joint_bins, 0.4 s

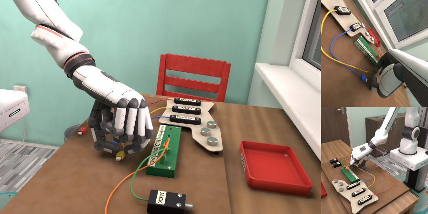R joints -3 5 141 -125 27 105, 557 -63 787, 11 -35 -93, 99 -6 14, 0, tips 25 51 154, 27 80 156, 8 61 103, -14 58 83, -30 57 75. Torso joints 397. Base. Camera 691 -515 1106, -12 91 -40, 99 15 6

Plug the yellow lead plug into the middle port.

128 132 128 120 130 135 0 128 128 128 128 128 128 128 128 128 128 128 128 128 128 128 128 128 128 128
